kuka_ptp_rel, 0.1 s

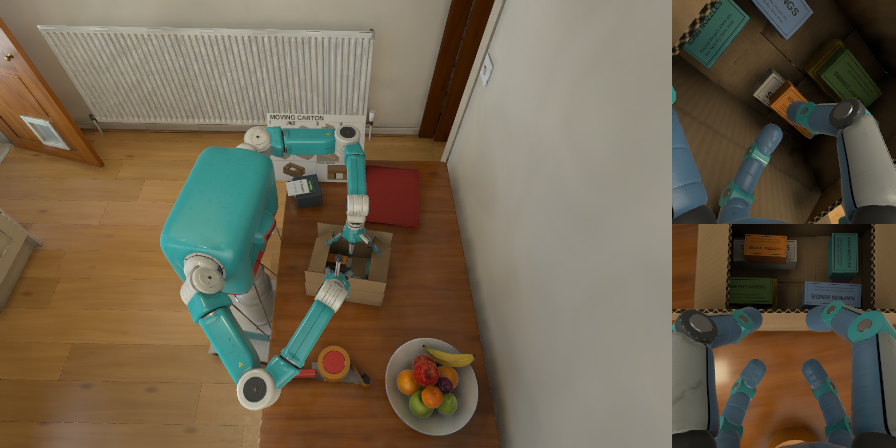R joints 61 61 -44 118 102 -70 111, 404 -126 988, 1 60 -80, 71 -56 -42, 44, tips 0 -29 124, 29 0 123, 0 29 123, -29 0 123. L joints 83 37 -70 101 -90 80 -11, 427 39 916, -1 -20 -98, -1 -98 20, 10, tips 0 12 122, 94 0 110, 0 -11 121, -93 0 111. Torso joints 405. Base. Camera 476 -666 2129, -9 55 -83, 99 17 1

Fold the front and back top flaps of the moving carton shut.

R: PTP_REL {A1 -2.17, A2 -0.63, A3 -0.61, A4 -0.80, A5 -1.17, A6 1.60, A7 -2.06}
R: GRIP(44.5)
L: PTP_REL {A1 -1.23, A2 -0.38, A3 -0.92, A4 -0.24, A5 -1.39, A6 -1.09, A7 -0.20}
L: GRIP(0.0)
L: SET_thumb({thumb_x 0.0, thumb_y -9.3, thumb_z -6.8})
L: SET_index({index_x -2.9, index_y 0.0, index_z 1.9})
L: SET_middle({middle_x 0.0, middle_y 11.7, middle_z -10.8})
L: SET_ring({ring_x 2.8, ring_y 0.0, ring_z 2.2})
